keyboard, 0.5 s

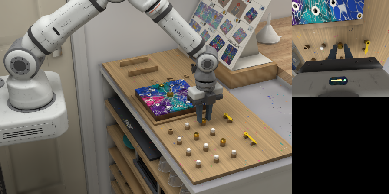R 179 908 1400, -1 100 0, 92 0 39, 23. Base. Camera 952, -1 51 86, 100 2 0

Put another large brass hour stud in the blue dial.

> r4 w1 x22
